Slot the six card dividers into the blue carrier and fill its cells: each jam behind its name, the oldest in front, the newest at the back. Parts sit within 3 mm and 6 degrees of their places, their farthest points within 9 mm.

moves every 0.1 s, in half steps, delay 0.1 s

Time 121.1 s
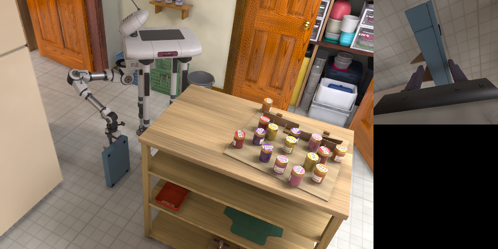C536 R393863662500600500585500447060e329756703

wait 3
R501500498
hold
R504500497
hold
hold
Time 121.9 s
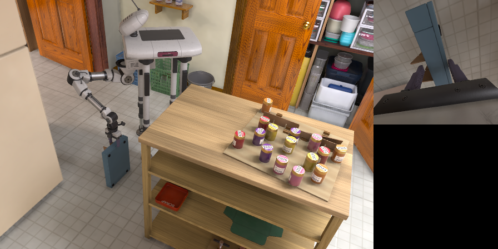C536 R394863661500600500585500447060e329756703

hold
hold
hold
hold
R503500499
R504500497
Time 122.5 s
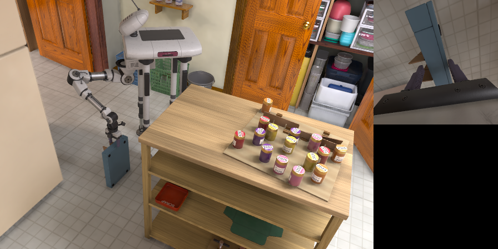C536 R394863661500600500585500447060e329756703

R504500497
R504500497
hold
hold
hold
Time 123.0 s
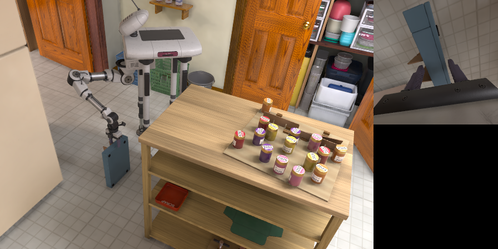C536 R394863661500600500585500447060e330757702

R500484500500500500503
R500468500e502472510
R497454501498498499500
R494452504497496496500
R480466510495490491500
R465486517492482485500
